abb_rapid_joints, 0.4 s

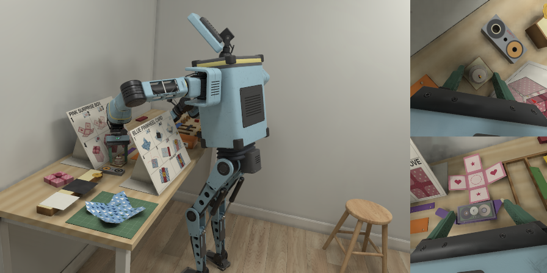R joints 49 8 -71 114 1 -89 -126, 401 76 105, 62 28 -73, 40 -92 -1, 110. L joints 99 75 -122 102 79 -78 1, 294 504 25, -34 21 -92, 51 86 0, 64. Torso joints 486. Base. Camera -922 1574 727, 53 -79 -32, -81 -58 11
T_ROB_R: MoveAbsJ [48.7,8.0,-70.8,113.9,1.5,-88.7,-126.5], vmax, fine, tool0;
T_ROB_R: g_MoveTo 110.0;
T_ROB_L: MoveAbsJ [99.4,74.6,-122.0,102.3,79.3,-77.6,1.0], vmax, fine, tool0;
T_ROB_L: g_MoveTo 63.7;
Set_torso [485.9];
Set_base [0.0,0.0,0.0];

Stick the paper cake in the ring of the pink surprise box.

T_ROB_L: MoveAbsJ [99.4,74.5,-122.0,102.4,79.3,-77.6,1.0], vmax, fine, tool0;
T_ROB_L: g_MoveTo 34.9;
Set_base [0.0,0.1,0.0];
